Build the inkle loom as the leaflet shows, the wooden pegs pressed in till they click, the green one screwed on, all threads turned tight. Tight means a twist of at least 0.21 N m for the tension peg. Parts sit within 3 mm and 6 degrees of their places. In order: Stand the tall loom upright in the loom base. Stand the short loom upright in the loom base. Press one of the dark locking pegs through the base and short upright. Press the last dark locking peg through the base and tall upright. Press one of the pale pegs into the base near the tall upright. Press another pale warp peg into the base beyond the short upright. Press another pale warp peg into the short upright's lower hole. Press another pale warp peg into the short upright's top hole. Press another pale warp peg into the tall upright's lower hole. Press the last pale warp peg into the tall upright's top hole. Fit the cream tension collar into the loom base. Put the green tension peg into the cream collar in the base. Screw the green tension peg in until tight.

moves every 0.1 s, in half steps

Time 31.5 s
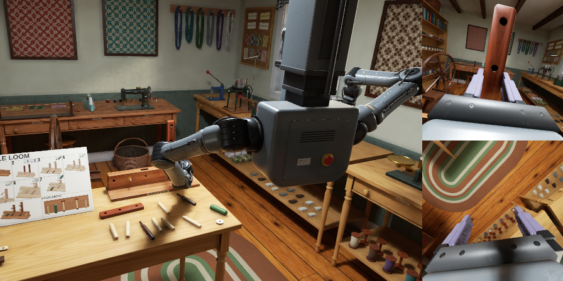C519 R676616657490599511510490599094e709538579 L456651667456473586589500545040e462624556

hold
hold
L500516500
L500536500
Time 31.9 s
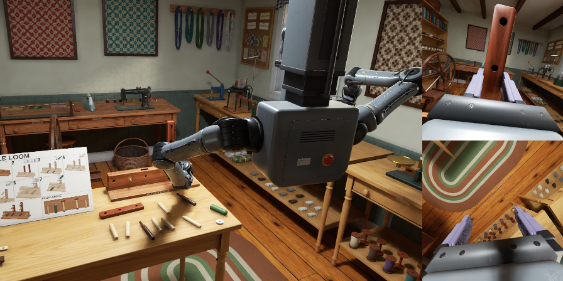C519 R676616657490599511510490599094e709538579 L456652667456473586589500545040e463625556

L501548498
L500550500
L500546500
L500534500
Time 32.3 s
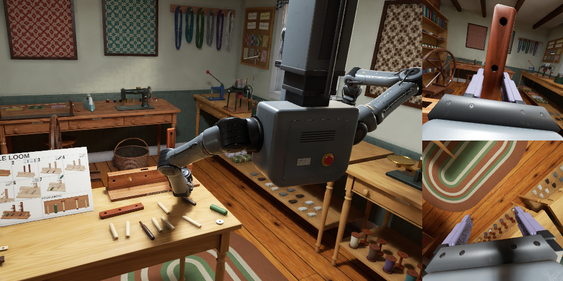C519 R676616657490599511510490599094e709538579 L456663667457473586589500545040e469632557

L500518500
L500506500
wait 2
L500498500500500500519
hold
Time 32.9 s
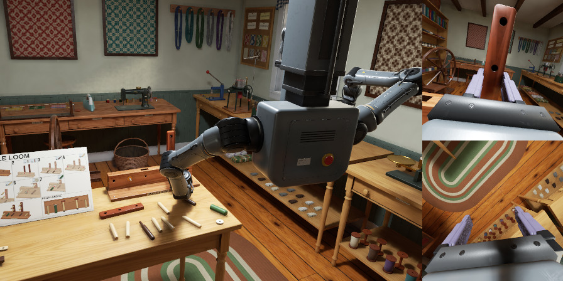C519 R676616657490599511510490599094e709538579 L456665667457473586589500545040e471633557

hold
hold
hold
hold
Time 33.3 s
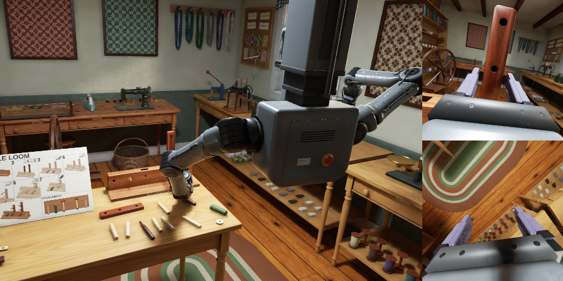C519 R676616657490599511510490599094e709538579 L456665667457473586589500545059e471633557

L500500500
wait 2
L507494483
L516486463498502499500
L522484441498504492500e456490448
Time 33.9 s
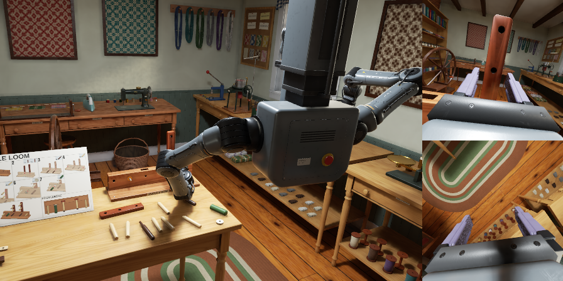C519 R676616657490599511510490599094e709539579 L459663662457474586590499544059e467632555

L520484428497506485500e452496422
L502494439497510477500e455492417
L483502461495514472500e460484425
L475510470495516468500e461474435
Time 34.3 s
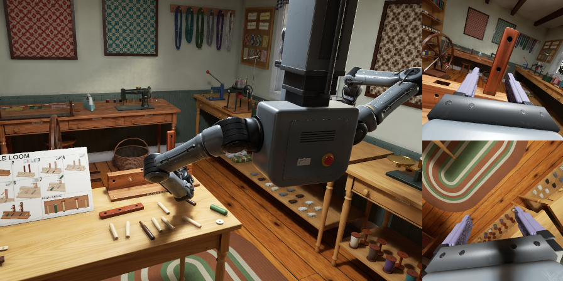C519 R676615657490599511510490599094e709539579 L458662650460485591591483537059e457629538

L475514470494516467500
L475516470494514467500
L477514471494514467500
L477516471492514466500
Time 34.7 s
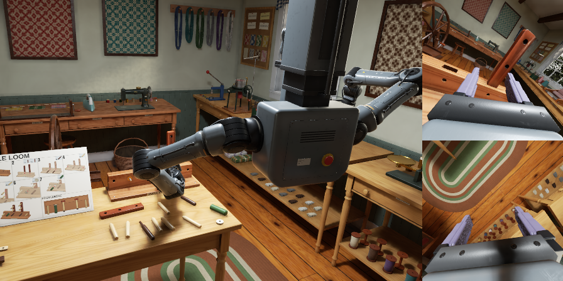C519 R676616657490599511510490599094e709539579 L453665643469499595588461529059e450621526

L475514470491512467500
L475514470491510467500
L475514470489510466500
L475514470489510466500
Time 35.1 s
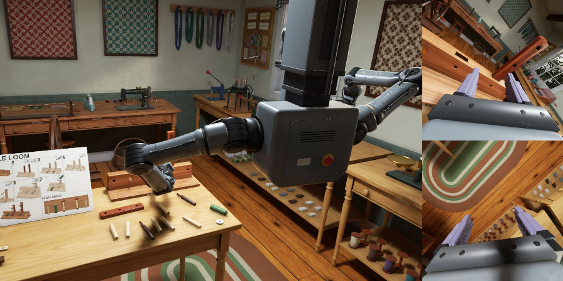C519 R676616657490599511510490599094e709539579 L447668637478513597577442526059e445612516

L475512467489508466500
L476514468487506465500
L476514468487504465500
L477514471486504467500
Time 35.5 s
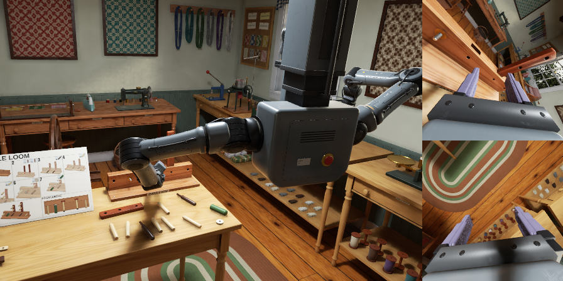C519 R676616657490599511510490599094e709539579 L442672630487527595561426529059e443604508

L477512471485504469500
L475512470485502469500
L476514468485502466500
L477514467485502466500
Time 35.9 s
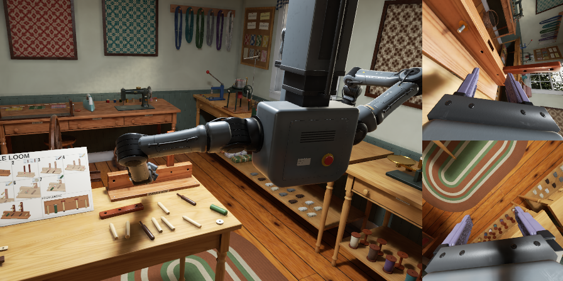C519 R676616657490599511510490599094e709539579 L437675623498539592542417537059e443598502

L477512467484500468500
L475514467481498469500
L476514468481498469500
L477512467481498469500
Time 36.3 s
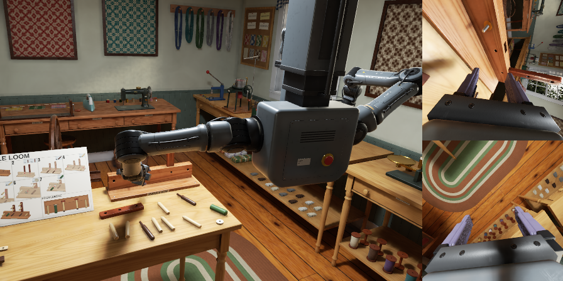C519 R676616657490599511510490599094e709539579 L432678615508551586520415549059e443594499

L477512467480498470500
L476512468479496472500
L476512468478494474500
L477512467478494474500
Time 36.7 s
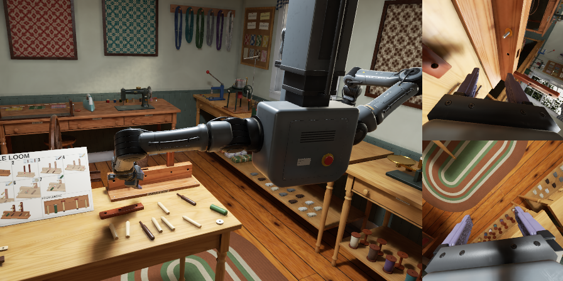C519 R676616657490599511510490599094e709539579 L426680608517562577501422563059e443593498

L477512467478494474500
L477512467476494473500
L476512466476492473500
L476512466475492475500
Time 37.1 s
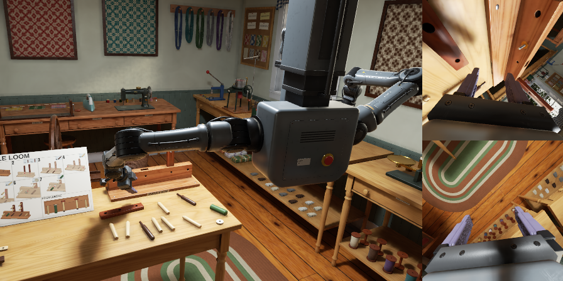C519 R676616657490599511510490599094e709539579 L421683600527570566482436575059e442593499

L477514467474492476500
L476512466473490478500
L474512465472490477500
L476512466471490479500
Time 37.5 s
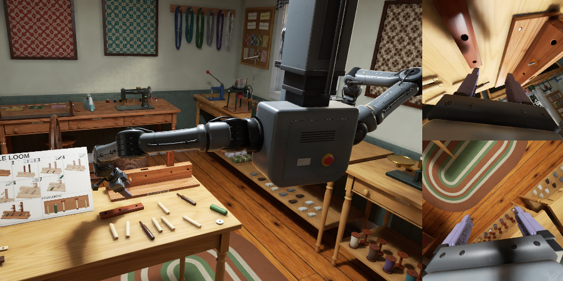C519 R676616657490599511510490599094e709539579 L416686593535577553466457584059e442595506

L477512467471490482500
L477512464471490482500e501506564
L478514465471488479500e501506583
L478514465471488479500e510514604
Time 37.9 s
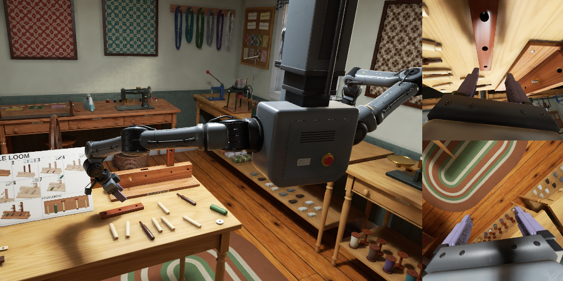C519 R676616657490599511510490599094e709539579 L411688585544581539454483587059e442597520

L480510466471490482500e522520616
L481506476477492487500
L485502487486496492500
L493502492493498496500
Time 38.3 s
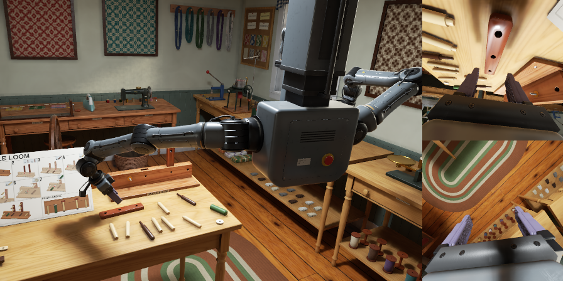C519 R676616657490599511510490599094e709538579 L407689580549582530448499586059e446601539

hold
hold
hold
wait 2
L504516500
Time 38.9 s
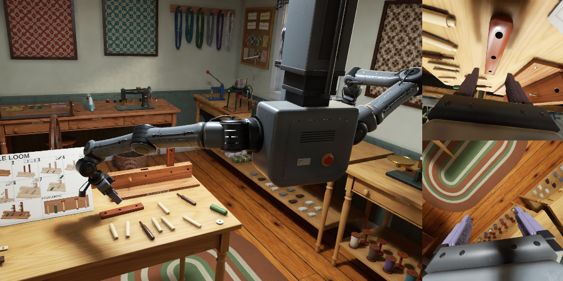C519 R676616657490599511510490599094e709539579 L407689580549582530448500585059e446602540

L510536503
L518558508498500499500e515542515
L522568510e521550516
L522556510e516538512
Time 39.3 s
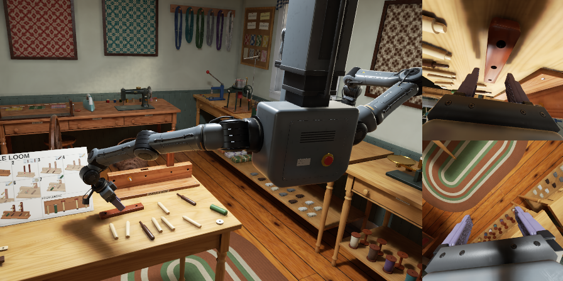C519 R676616657490599511510490599094e709539579 L411701581550582529448501586059e449610542

L514534508
L506516506
hold
hold
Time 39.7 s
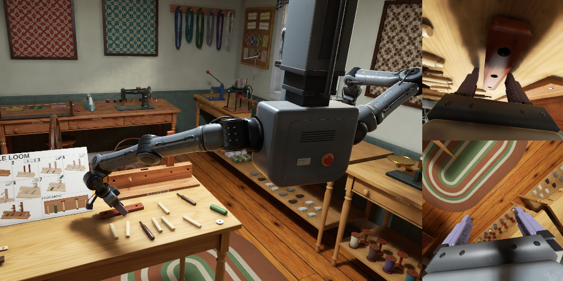C519 R676616657490599511510490599094e709538579 L413706582549582529448501585059e451613543

L499500502500500500460
L500500500500500500460
L500500500500500500460
hold
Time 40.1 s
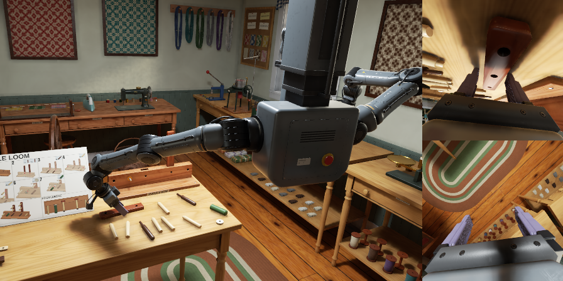C519 R676616657490599511510490599094e709538579 L413706582549582529448501585053e451613543

L500500500500500500460
L500500500500500500460
hold
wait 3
L500482500
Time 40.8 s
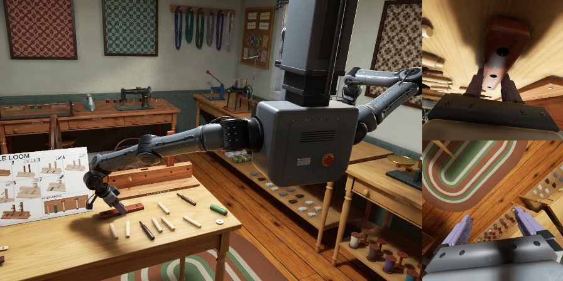C519 R676616657490599511510490599094e709538579 L413706583549582529448501585039e451613543

L501460503501500503500
L500434509502504508500
L504420514503510511500e464432441
L507432525505518516500e469436428
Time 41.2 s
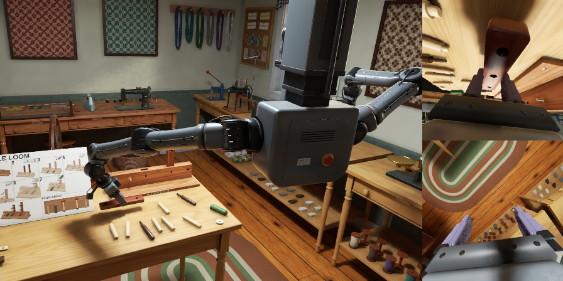C519 R676616657490599511510490599094e709539579 L413693585546584529451497587039e445602535

L507454532507522525500e479458435
L508470539508522527500
L504474539509520528500
L505476540509520528500
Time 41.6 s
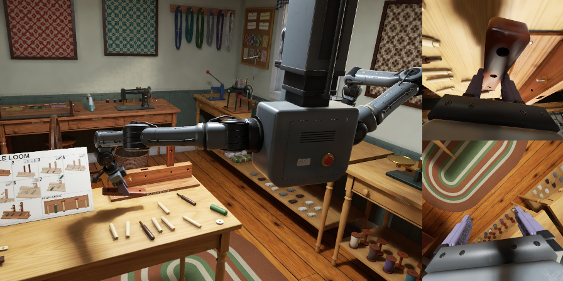C519 R676615657490599511510490599094e709539579 L414685592533590528468483593039e442595524

L506478538508522527500
L505476540508522527500
L504476539509520528500
L505478537509520528500
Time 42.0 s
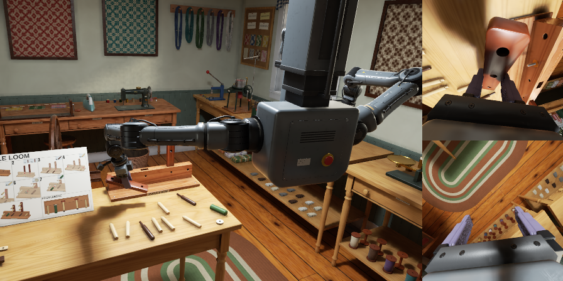C519 R676616657490599511510490599094e709539579 L415680601517594529488472595039e441592520

L506476538508522527500
L505474540508522527500
L505476540508520527500
L506476538508520527500
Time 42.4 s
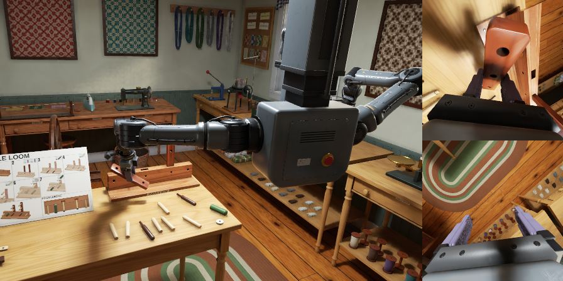C519 R676616657490599511510490599094e709539579 L417675609502594533510467594039e441590519

L506474538509522528500
L505474540509522528500
L505474540507520529500
L507474541508520527500
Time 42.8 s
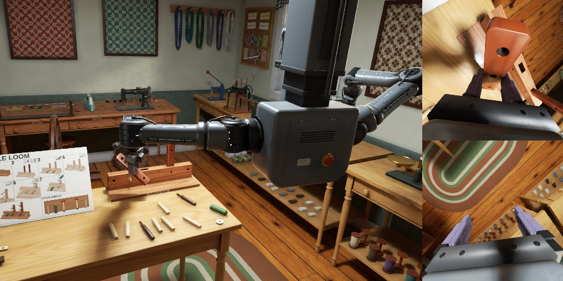C519 R676616657490599511510490599094e709539579 L418669618487591540533466588039e441589520

L507474541508522527500
L507474541508522527500
L507474541509522528500
L508474539509520528500
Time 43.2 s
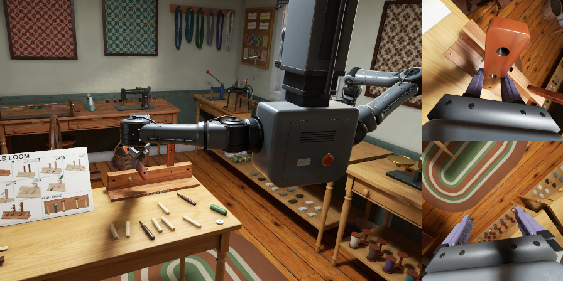C519 R676616657490599511510490599094e709539579 L420663627476584549554470579039e441589521

L508474539508520527500
L509472542508522527500
L507472541508522530500
L508472539508522530500
